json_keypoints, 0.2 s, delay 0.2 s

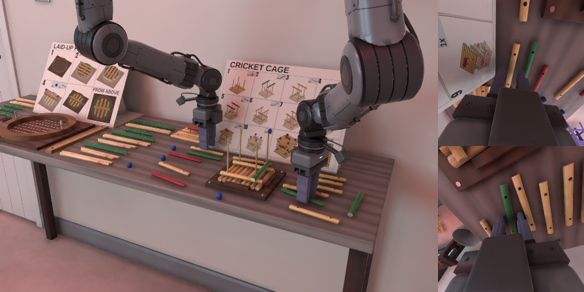R 259 -195 17, 0 0 -100, 97 -23 0, 28. L 406 167 32, 1 0 -100, -100 5 -1, 28. Base. Camera -629 -400 501, 83 42 -38, 46 -89 1
{"right": {"points": [258.6, -195.2, 137.1, 235.0, -189.6, 17.1, 282.0, -200.5, 17.1]}, "left": {"points": [404.9, 166.9, 151.8, 381.7, 168.6, 31.7, 429.4, 166.0, 32.0]}, "base": [0.0, 0.0, 0.000]}

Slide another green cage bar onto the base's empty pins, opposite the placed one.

{"right": {"points": [258.1, -195.2, 133.1, 248.2, -192.7, 13.1, 267.9, -197.3, 13.1]}, "base": [-0.1, 0.0, 0.000]}
